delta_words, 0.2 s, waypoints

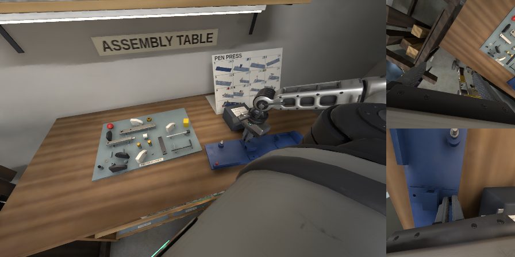R 238 460 353, 1 100 0, -47 1 88, 9. L -530 93 10, 0 100 0, 79 0 62, 110. Base. Head -38 48. Camera 1345, 0 74 67, 100 0 0

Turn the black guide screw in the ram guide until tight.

R left 2 cw 27 close 9 L down 1 B500500500
